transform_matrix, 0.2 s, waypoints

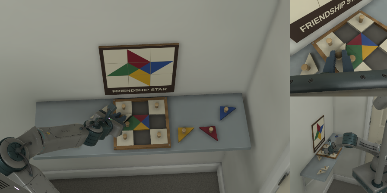R 523 295 49, 75 5 -66, 7 -100 0, 14. Camera -99 -293 1641, 41 31 -86, 61 -79 0
matrix: 0.657 0.067 0.751 0.523 0.041 -0.998 0.054 0.295 0.753 -0.004 -0.658 0.049; gripper: 0.014

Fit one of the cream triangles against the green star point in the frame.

matrix: 0.657 0.067 0.751 0.524 0.041 -0.998 0.054 0.295 0.753 -0.005 -0.658 0.047; gripper: 0.007
